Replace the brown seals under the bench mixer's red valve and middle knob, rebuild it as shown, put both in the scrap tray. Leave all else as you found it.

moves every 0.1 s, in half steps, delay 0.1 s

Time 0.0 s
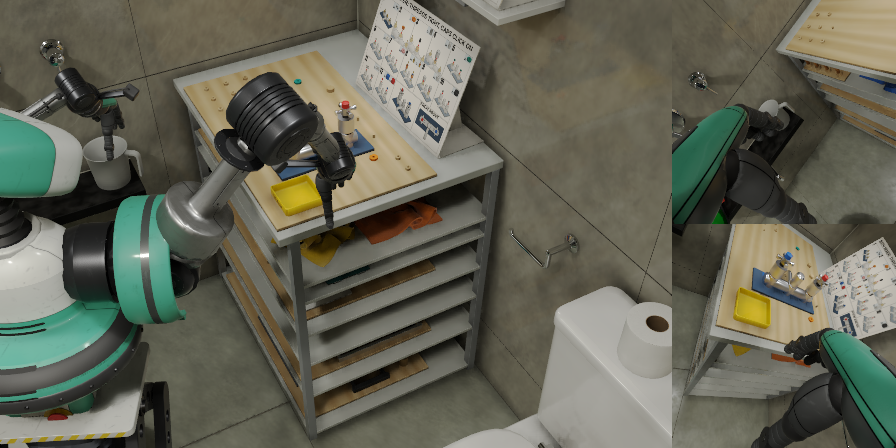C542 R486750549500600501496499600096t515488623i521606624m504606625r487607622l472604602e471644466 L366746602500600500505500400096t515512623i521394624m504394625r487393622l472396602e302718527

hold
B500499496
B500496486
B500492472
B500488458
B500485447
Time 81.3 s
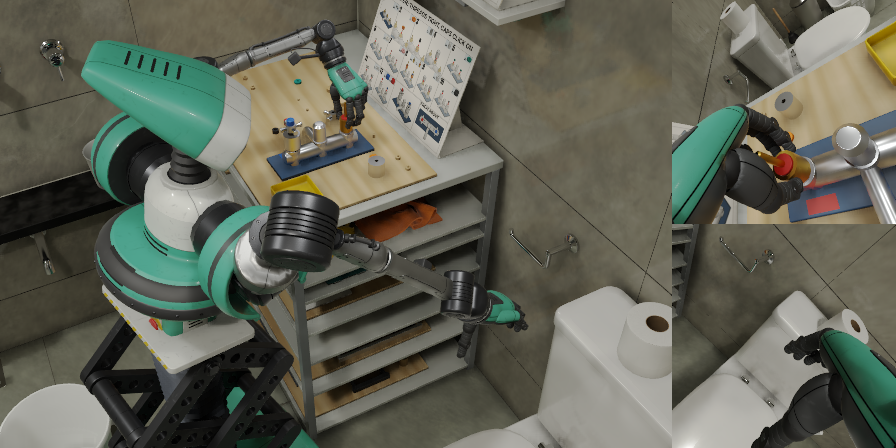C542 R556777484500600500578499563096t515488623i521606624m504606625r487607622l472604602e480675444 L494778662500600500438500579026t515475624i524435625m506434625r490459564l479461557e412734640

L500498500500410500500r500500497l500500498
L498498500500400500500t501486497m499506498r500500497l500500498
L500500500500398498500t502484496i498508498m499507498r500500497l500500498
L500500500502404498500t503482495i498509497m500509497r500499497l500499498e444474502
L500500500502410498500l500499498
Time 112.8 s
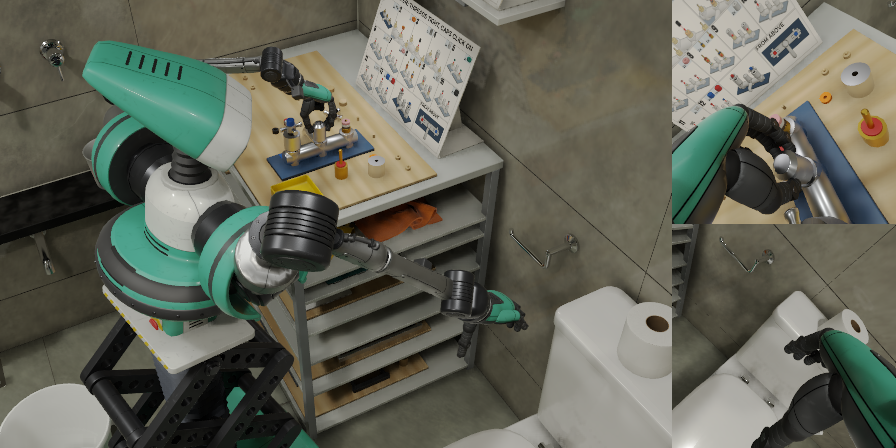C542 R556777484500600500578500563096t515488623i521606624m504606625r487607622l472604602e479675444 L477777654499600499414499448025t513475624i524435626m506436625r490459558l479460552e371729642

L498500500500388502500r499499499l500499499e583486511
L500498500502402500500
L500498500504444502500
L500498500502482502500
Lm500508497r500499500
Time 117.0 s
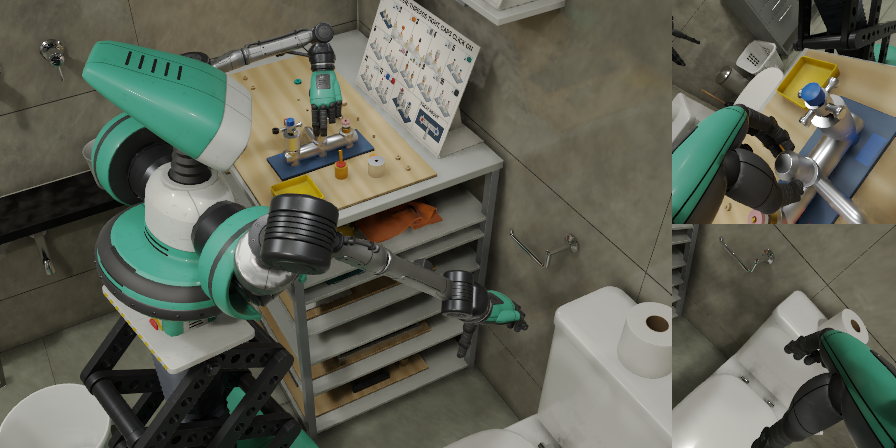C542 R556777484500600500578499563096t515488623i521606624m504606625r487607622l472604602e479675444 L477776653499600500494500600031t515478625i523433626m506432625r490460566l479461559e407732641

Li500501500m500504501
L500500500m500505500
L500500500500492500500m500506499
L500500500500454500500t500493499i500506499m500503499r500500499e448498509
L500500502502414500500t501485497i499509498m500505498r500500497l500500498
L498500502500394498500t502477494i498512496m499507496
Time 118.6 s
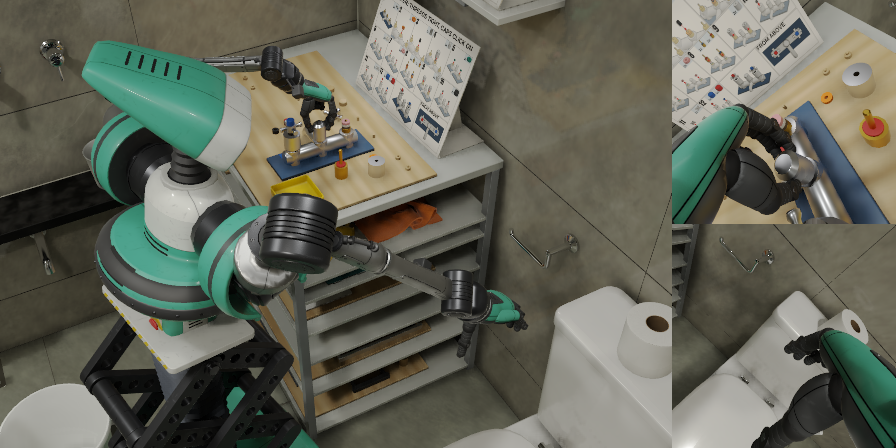C542 R556777484500600500578499563096t515488623i521606624m504606625r487607622l472604602e479675444 L477776655499600500415499448025t513476624i524436626m506438625r490459558l479460552e371728642

L500500498502388502500r499499499l500499499e583484511
L502498500502402502500
L502498500502444502500
hold
L502498500500496500500t508478494i497512496m500508497r500499499
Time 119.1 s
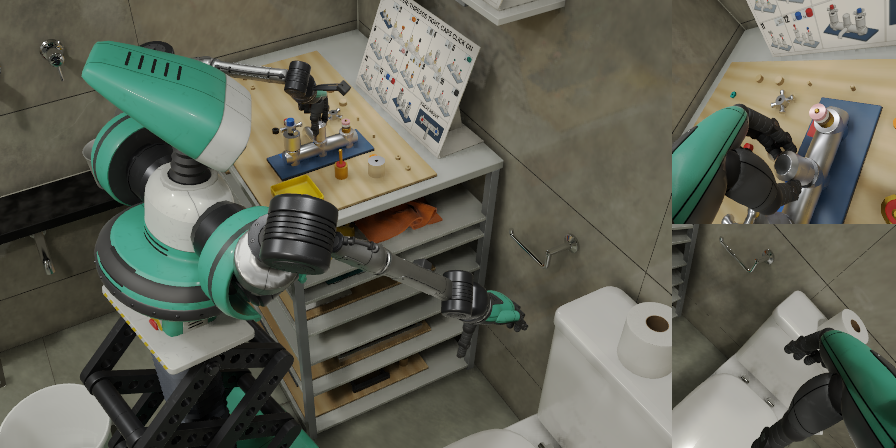C542 R556778484500600500578499563096t515488623i521606624m504606625r487607622l472604602e479675444 L477776655500600500483500402025t513476624i525436626m506438625r490458556l478458551e388726643

hold
hold
L502500500
hold
hold
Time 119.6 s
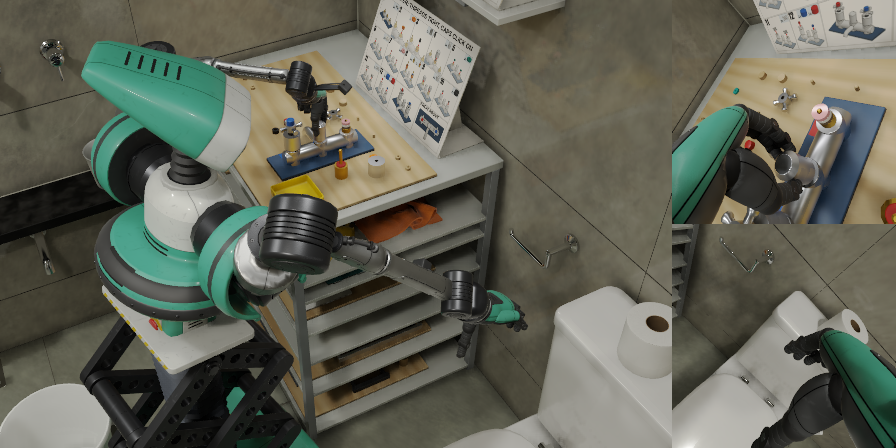C542 R556777484500600500578499563096t515488623i521606624m504606625r487607622l472604602e479675444 L476776655500600500484500401025t515476624i524436626m507438625r490457556l478458551e388726643

hold
Lt505483496i499510497m499505498
L504500500t502494499i499503499m500502499
Lt500501500i500499500m500499500
L504500500500508500500t500501500i500499500
L504500500500546500500t501501500i500498500m500498500
L502500498500588500500t501502500i500497500m500498500
L500498496500608500500t500502500m500498500
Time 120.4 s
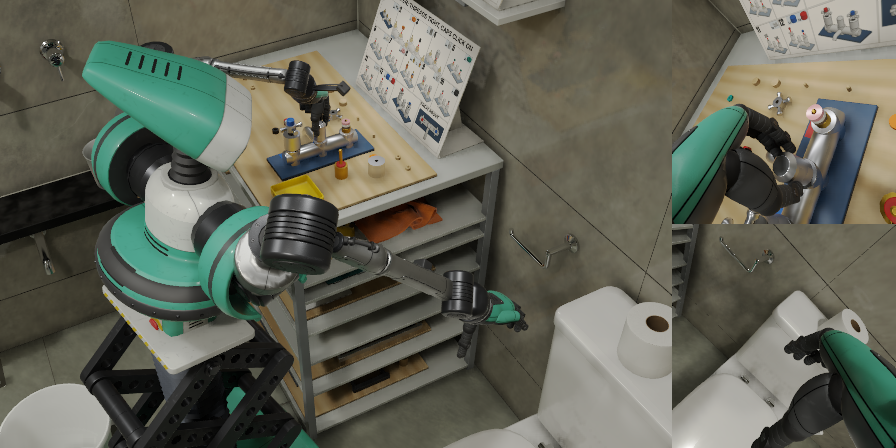C542 R556778484500600500578500563096t515488623i521606624m504606625r487607622l472604602e479675444 L477776655500600500470500405030t514479624i524434626m506435625r490457556l478458551e385727643

L500498496500610500500e431504488
L500498498500602498500t500499500
L502498500498596498500t500498500m501500499
L502500500498594498500
L500498500498592498500
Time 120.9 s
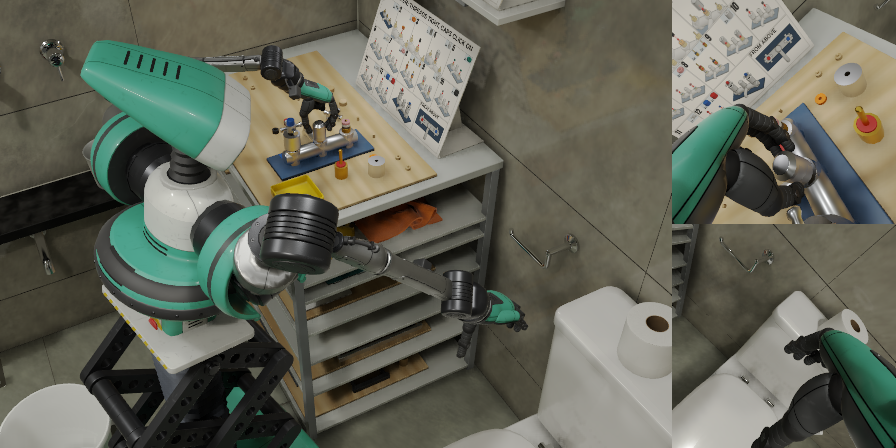C542 R556777484500600500578499563096t515488623i521606624m504606625r487607622l472604602e479675443 L477776654498600500404498471033t515480624i524432626m506433625r490457556l478458551e371729641

L500500500500594498500t500499500i500499500m500499500r500500501l500500501
L500500498500602500500i500498500m499498501r500501502
L500500498498608500500t500498500m499497501r500503503l501503503e579506511
L502500498498610500500r500502506l501502503
L502498498498612500500m500499500
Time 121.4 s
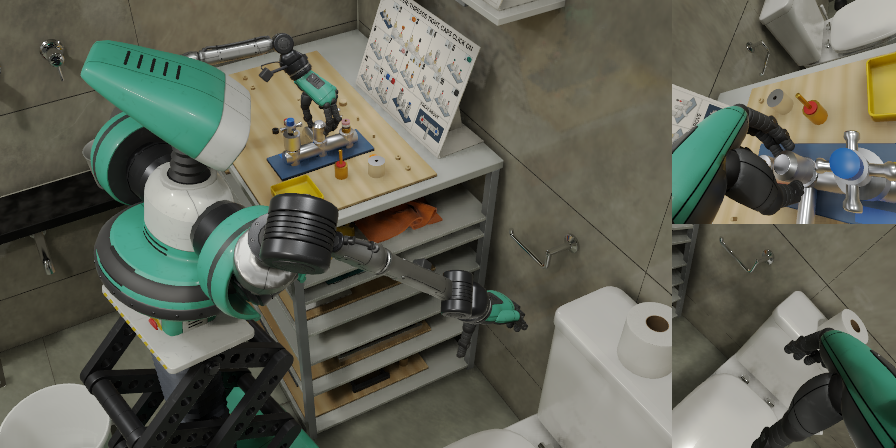C542 R556777484500600500578499563096t515488623i521606624m504606625r487607622l472604602e479675443 L477776654499600501420499559033t515478624i524430626m506431625r490459558l478459552e382731643

L500498496498612502500t500499500r500500504l500500502e616498491
L498498496498598502500
L500498498500556502500r500500502l500500502
Lt500498500
Ll501500502
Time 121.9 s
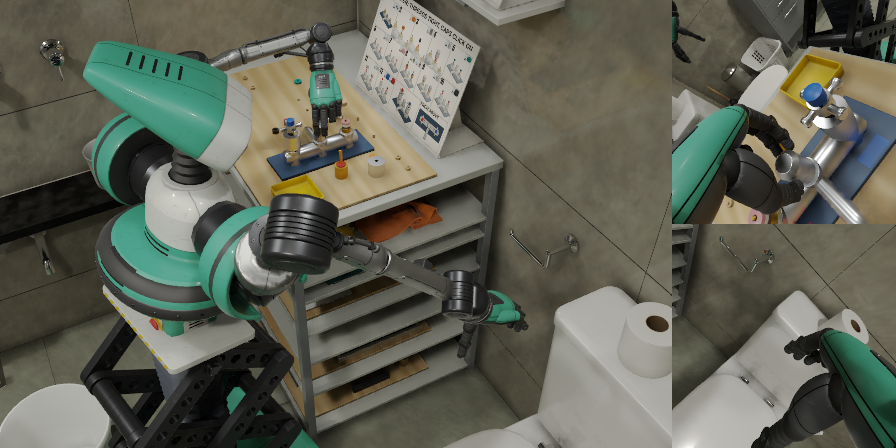C542 R557778484500600500578500563096t515488623i521606624m504606625r487607622l472604602e479675444 L478776653501600499493501600033t515478625i524430626m506430626r490460564l478461556e407732641

hold
hold
hold
L498500498t501498499
Lt501497499
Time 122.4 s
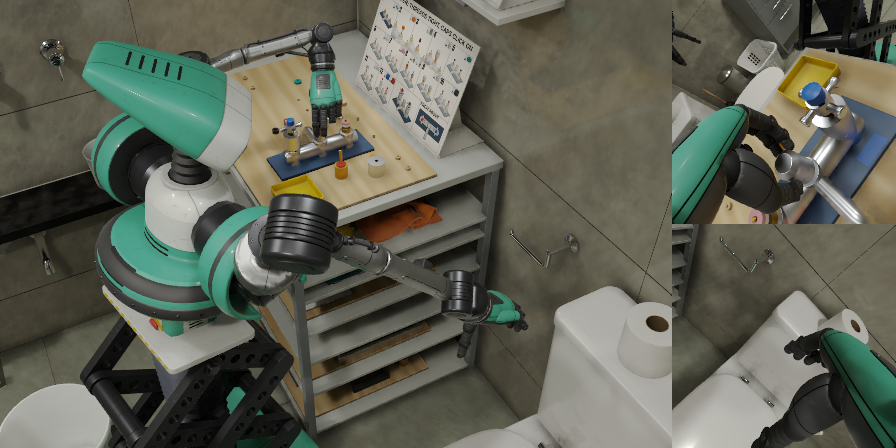C542 R556777484500600500578499563096t515488623i521606624m504606625r487607622l472604602e479675444 L478776653500600500494500600033t515478625i524430626m506430626r490460565l479461558e407732641

hold
hold
Lt501499500i500506500m500504500r500500502l500500502
Lt501500500i500507500m500506500
Li500507499r500500501
Li500502499m500506499
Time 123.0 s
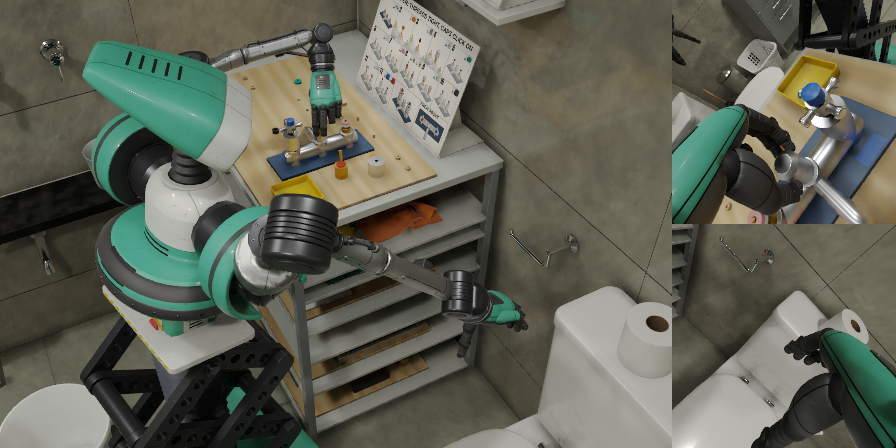C542 R556777484500600500578499563096t515488623i521606624m504606625r487607622l472604602e479675444 L477776653500600500494500600029t514478624i524434626m506434626r490460566l479461559e407732641

Lm500506499
L498500500500494500500t501496499i499503499m500502499
L498500502500454500500t502488498i499507499m500504498r500500498l500500498
L500500502500412500500t502483496i499508498m500506497r500500497l501500497e409500514
L498498502500392500500t503482496i499509498m499507497r500500497
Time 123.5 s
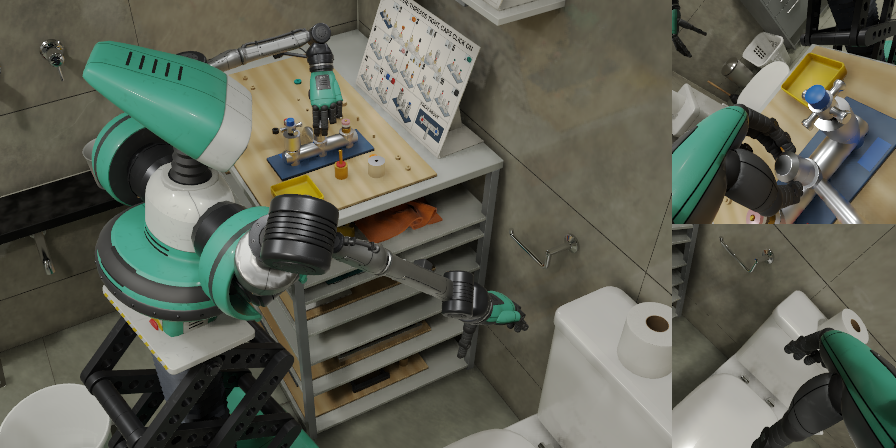C542 R557778484500600500578500563096t515488623i521606624m504606625r487607622l472604602e479675444 L478777653499600500480500598027t514478624i524436625m506437625r490460566l479461559e403732642

L498498502500388498500t504481496i498510497m499508497r500500497l501499497
L498498500500388498500t505480496r500500497e395492495
L498498500500390498500t505481495i498511496r500500497l500500498
L498498498500396498500r500500497l500500498
L498498498500404498500
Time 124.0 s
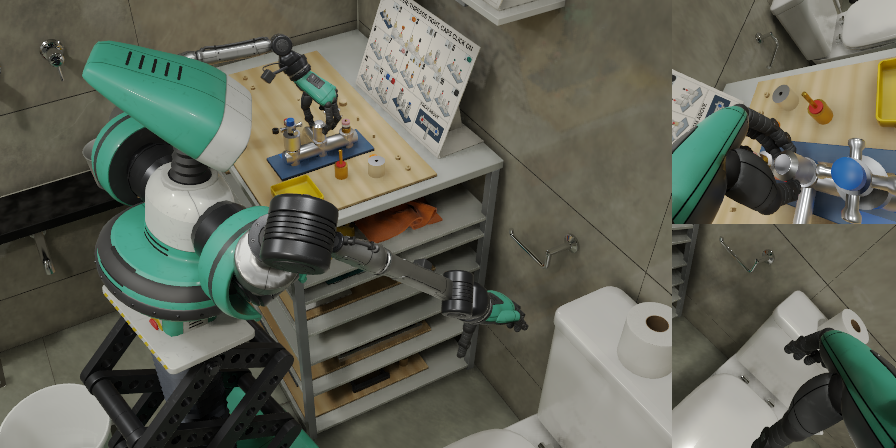C542 R556778484500600500578500563096t515488623i521606624m504606625r487607622l472604602e479675444 L478776654499600500406499534025t512476624i524436625m506437625r490460561l479460555e376730643

L498500498500408498500r500499497l500499498
L500498498502408500500
L500498498502404502500e514484503
L500500498500398500500t506482495m500509496r500499499l500499498
L500500498502392500500
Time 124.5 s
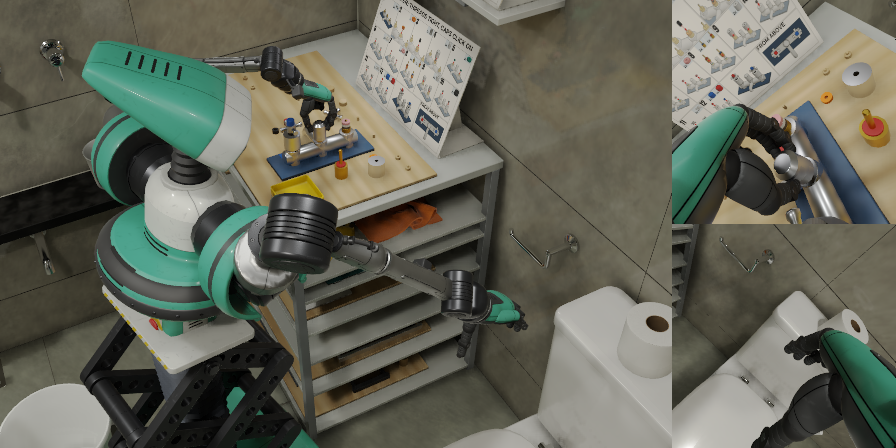C542 R556777484500600500578500563096t515488623i521606624m504606625r487607622l472604602e479675444 L477776654499600500415499448024t513476624i524436625m506437625r490459557l478459552e371728642

L500500498502390502500e585484511
L500498500502402502500m500508497r499499499
L502498500502444500500
L502498500502482500500
hold
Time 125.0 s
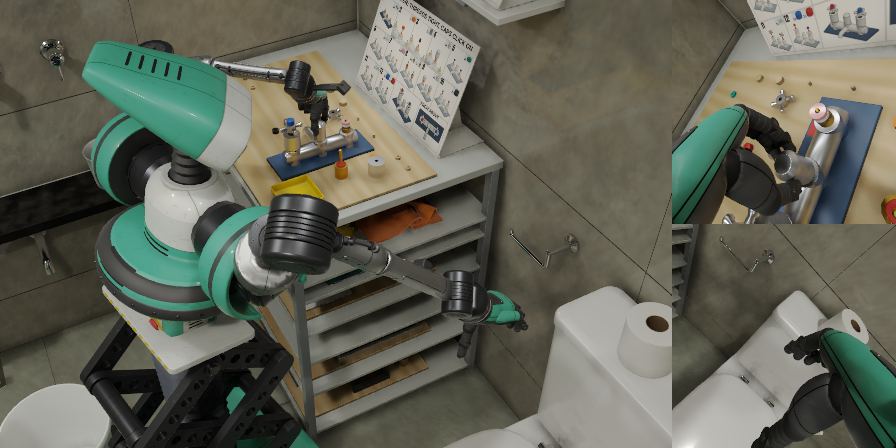C542 R556778484500600500578500563096t515488623i521606624m504606625r487607622l472604602e479675444 L477776654500600500483500402025t513477624i524436625m506438625r490458556l478458551e387725643

hold
Lt503487497i498507498m500505498
Lt501497500i500502500m500501500
Lt500501500i500499500m500499500
L502500500500506500500t500501500i500499500m500499500
L504500498500546500500t500501500i500498500m500498500
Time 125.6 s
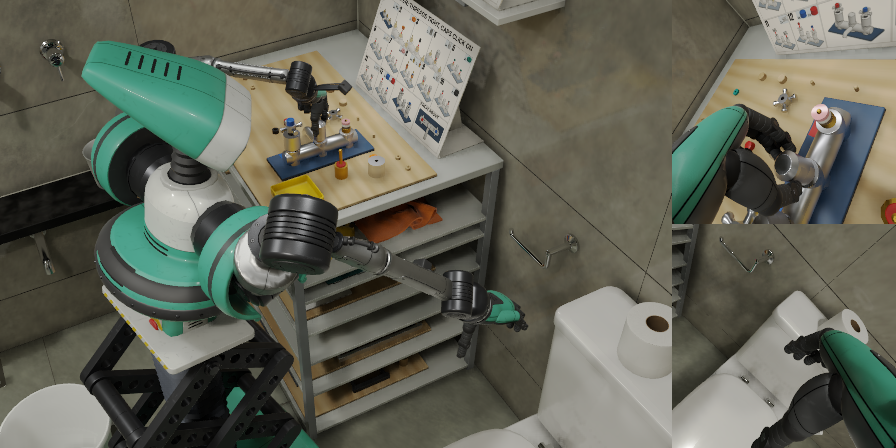C542 R556777484500600500578499563096t515488623i521606624m504606625r487607622l472604602e479675444 L477776655500600500484500401027t513478624i524435625m506437625r490458556l478458551e388725643

L504500498498588500500t501501500i500498500m500498500
L500500496498606500500
L500498496500610498500e429510488
L502498498500604498500t500499500m500500499
L502498500500596498500t500498500m500501499
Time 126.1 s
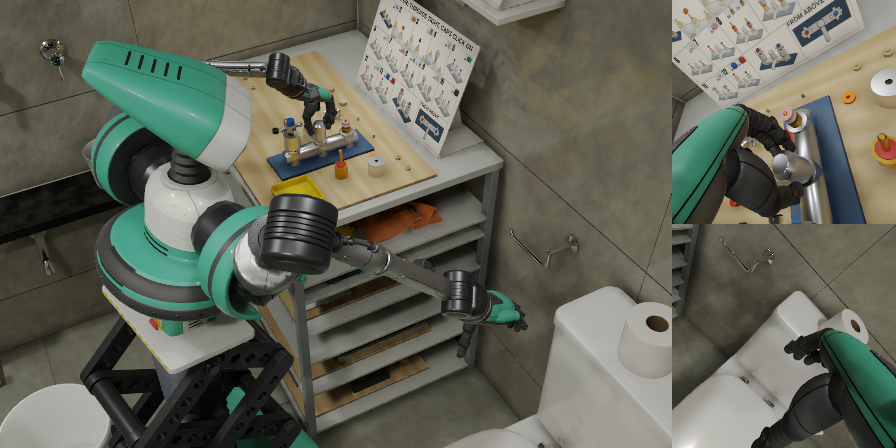C542 R556777484500600500578499563096t515488623i521606624m504606625r487607622l472604602e479675443 L477777654498600500421499439032t514480624i524433625m506434626r490458556l478458551e373728642

L500498500500594498500
L500498498498592498500
L500498498498594498500e535502508
L500500500498602498500
L500498500498608500500
